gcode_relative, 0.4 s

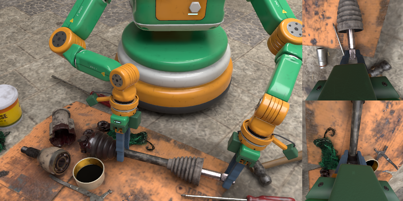R 370 -160 41, 18 -7 -98, 93 -30 19, 28. L 456 105 38, 7 -24 -97, -94 30 -14, 22. Camera 860 -92 655, -75 1 -66, 2 100 0

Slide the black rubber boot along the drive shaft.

T1 G91 G1 X10.0 Y31.2 Z0.1 A0.0 B0.0 C0.0 S0.0
T2 G91 G1 X0.0 Y0.0 Z0.0 A0.0 B0.0 C0.0 S0.1
